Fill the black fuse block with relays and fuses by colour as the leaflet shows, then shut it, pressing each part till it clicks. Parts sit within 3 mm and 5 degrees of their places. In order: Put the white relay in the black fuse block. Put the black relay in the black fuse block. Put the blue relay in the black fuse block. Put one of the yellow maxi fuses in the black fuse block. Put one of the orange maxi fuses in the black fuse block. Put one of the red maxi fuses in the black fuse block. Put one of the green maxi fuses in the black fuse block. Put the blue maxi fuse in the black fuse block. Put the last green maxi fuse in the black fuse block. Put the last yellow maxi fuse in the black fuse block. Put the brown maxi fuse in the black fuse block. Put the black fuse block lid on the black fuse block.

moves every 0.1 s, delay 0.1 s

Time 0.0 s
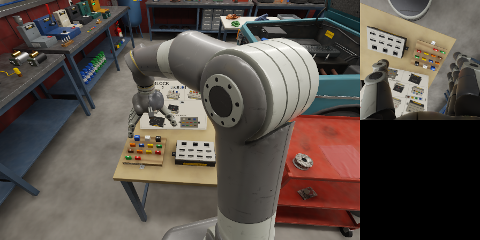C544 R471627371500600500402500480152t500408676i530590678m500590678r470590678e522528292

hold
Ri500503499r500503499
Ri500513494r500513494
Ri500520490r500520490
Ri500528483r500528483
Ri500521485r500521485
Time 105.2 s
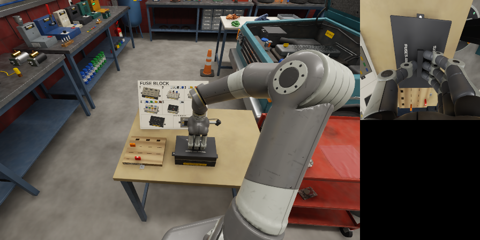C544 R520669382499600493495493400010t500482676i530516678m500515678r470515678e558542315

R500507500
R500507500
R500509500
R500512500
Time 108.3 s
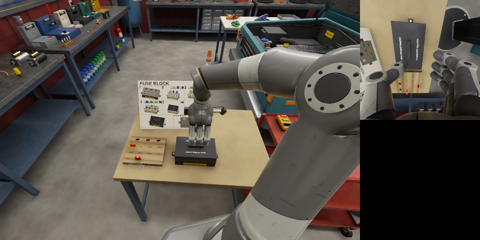C544 R520643372499600494495494400060t500458676i530540678m500541678r470541678e556532294

hold
hold
hold
hold
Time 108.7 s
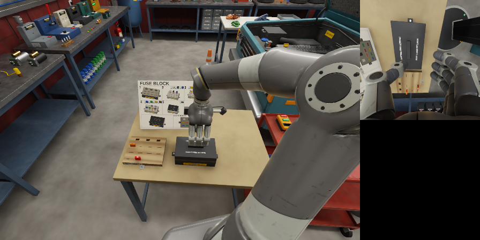C544 R520643372499600494495494400060t500458676i530540678m500541678r470541678e556532294

hold
hold
hold
hold
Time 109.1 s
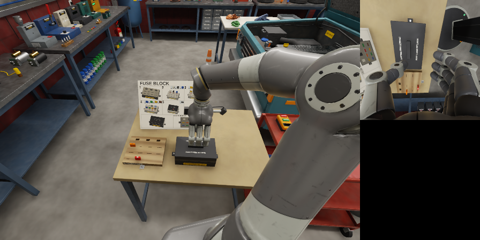C544 R520643372499600494495493400060t500458676i530540678m500541678r470541678e556532294

hold
hold
hold
hold
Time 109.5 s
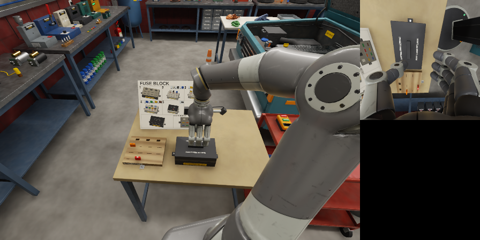C544 R520643372499600494495493400060t500458676i530540678m500541678r470541678e556532294

done
